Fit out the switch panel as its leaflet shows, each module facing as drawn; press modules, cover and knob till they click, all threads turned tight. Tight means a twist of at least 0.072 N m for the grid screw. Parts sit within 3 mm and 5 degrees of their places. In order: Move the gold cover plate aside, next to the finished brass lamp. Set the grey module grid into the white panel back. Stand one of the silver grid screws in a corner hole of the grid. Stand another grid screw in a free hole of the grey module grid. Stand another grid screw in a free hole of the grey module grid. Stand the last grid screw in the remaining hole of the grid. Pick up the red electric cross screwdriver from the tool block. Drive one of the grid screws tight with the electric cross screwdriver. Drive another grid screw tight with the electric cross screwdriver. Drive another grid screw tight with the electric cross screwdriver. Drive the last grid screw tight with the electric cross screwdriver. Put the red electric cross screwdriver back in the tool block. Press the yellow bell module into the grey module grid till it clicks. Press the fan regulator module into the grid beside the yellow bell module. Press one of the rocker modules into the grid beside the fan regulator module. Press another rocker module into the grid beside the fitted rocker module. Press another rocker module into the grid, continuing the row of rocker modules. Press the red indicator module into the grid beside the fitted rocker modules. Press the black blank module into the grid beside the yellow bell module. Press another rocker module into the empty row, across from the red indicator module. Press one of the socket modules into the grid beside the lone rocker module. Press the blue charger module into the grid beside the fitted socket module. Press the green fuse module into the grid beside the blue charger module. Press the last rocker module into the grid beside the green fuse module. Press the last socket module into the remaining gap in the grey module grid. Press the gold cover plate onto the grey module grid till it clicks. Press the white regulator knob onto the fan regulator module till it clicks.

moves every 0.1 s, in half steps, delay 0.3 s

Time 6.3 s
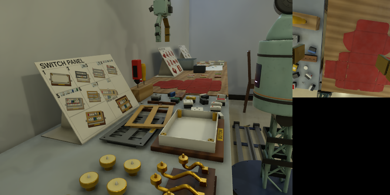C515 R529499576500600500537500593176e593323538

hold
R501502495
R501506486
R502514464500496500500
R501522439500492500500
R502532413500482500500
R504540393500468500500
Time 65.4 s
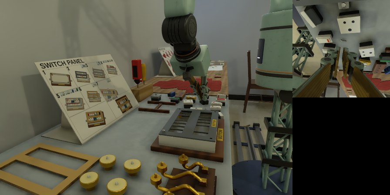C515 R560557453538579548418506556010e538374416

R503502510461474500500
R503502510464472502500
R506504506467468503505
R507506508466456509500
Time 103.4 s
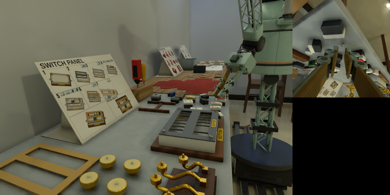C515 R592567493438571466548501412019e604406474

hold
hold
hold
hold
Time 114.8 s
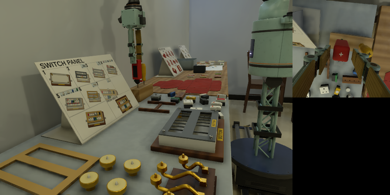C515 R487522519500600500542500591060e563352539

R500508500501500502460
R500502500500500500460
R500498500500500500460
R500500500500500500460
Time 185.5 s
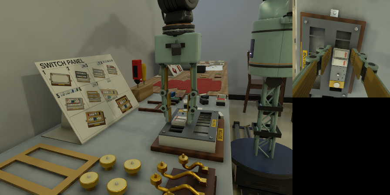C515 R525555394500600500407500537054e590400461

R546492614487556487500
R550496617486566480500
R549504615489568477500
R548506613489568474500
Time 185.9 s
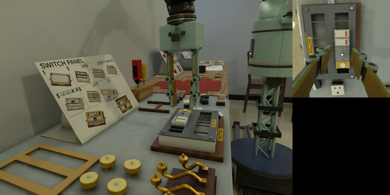C515 R531547409501600493417505556054e590380468

R550504612490568471500
R546504610492566470500
R547506612492564467500
R549506611491564466500
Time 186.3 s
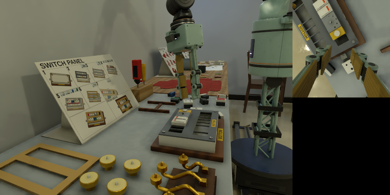C515 R542548434508598480456522587054e584364484

R548506613492564463500
R550506612495564459500
R551508614496562458500
R551508614497560455500
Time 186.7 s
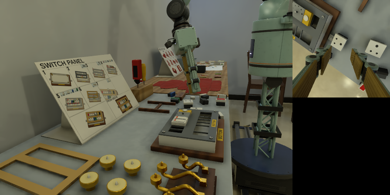C515 R552548458515593467507532594054e575359502

R550508612499560454500
R550508612498558453500
R552512611499552454500
R548518609502542460500
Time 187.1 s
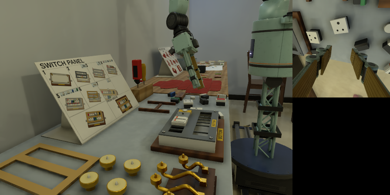C515 R562549482523586455557526578054e564360524

R539532586502528471500
R527544558502514483500
R515544529501504490500
R503530510
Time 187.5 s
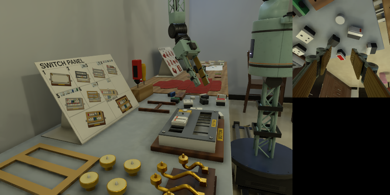C515 R572552505528579445586505551054e554366549

R501518502
R500512500
R500508500
hold
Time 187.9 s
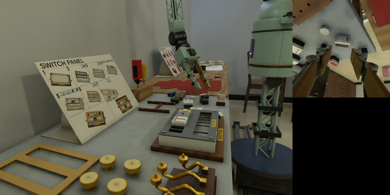C515 R575560511531577443588500548054e549376558

hold
hold
R500510500
R500520500
R500532500
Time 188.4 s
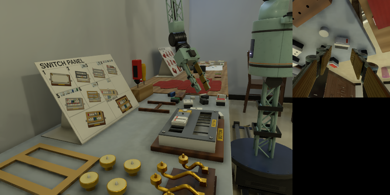C515 R575561511531577444588500548054e549378558

R500534500
R500528500
R500518500
hold
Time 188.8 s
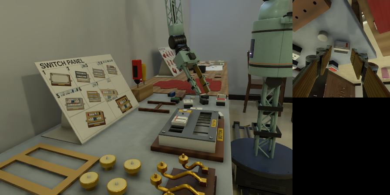C515 R575567511531577444588500548054e547384558

R500502500
hold
R500500500500502500485
hold
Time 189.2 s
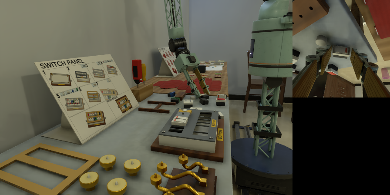C515 R575569511531577444588500548054e546386558

hold
hold
hold
hold
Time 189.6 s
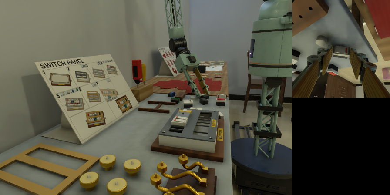C515 R575569511530577444588500547044e546386558

R500500500500498500493
R500500500500500500504
hold
hold
hold
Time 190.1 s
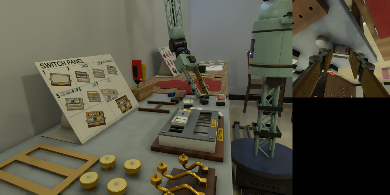C515 R575569511531577444588500548044e546386558

hold
hold
R499488498503498501500
R501476497506496503500
R503476494524488509500
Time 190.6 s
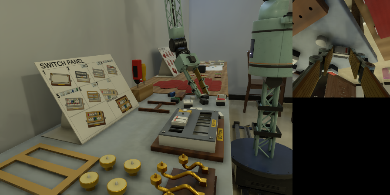C515 R575569511530577444588500547044e546386558

R504486491541480515500
R505490488550476522500
R505490488549476524500
R506492490547478525500
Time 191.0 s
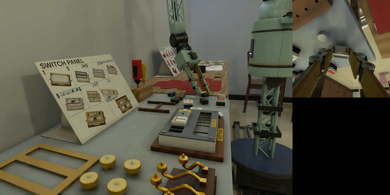C515 R575565510529583453585499552044e549379552

R504494491539482523500
R503496494528486520500
R503498498522490517500
R502498496518490515500
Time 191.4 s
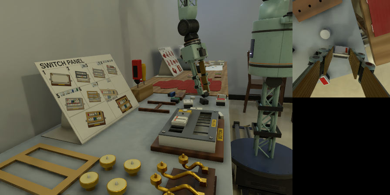C515 R576563508519597486577494564044e562364524

R508500498520490514500
R507500496518490515500
R506498494520490518500
R511500498524484525500
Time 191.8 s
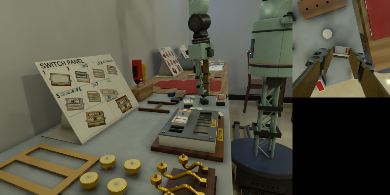C515 R576563507508600502572493569044e571360508

R505498492530478536500
R512500493533476541500
R514498496533474543500
R512500497530470547500
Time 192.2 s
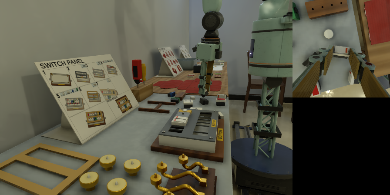C515 R578562506493598517566492575044e579361493

R512500497525468550500
R512500497519468552500
R511500498511472542500
R508502498506482526500
